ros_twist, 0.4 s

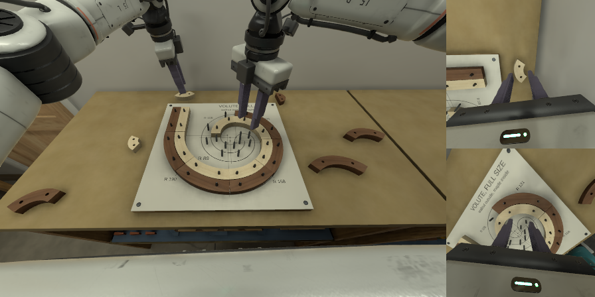R 463 -85 80, 1 1 -100, -85 -53 -1, 44. L 683 136 57, 15 -8 -98, 98 13 14, 41. Base. Head -2 53. Camera 144 -3 366, 60 -2 -80, -4 -100 0

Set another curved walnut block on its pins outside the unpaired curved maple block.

right_twist: {linear: {x: -0.112, y: -0.251, z: 0.001}, angular: {x: -0.02, y: 0.00, z: -0.67}}
right_gripper: {position: 0.044}
left_twist: {linear: {x: 0.000, y: 0.000, z: 0.000}, angular: {x: 0.00, y: 0.00, z: 0.00}}
left_gripper: {position: 0.041}
cmd_vel: {linear: {x: 0.000, y: 0.000}, angular: {z: 0.000}}
head: {pan: 0.00, tilt: 0.00}
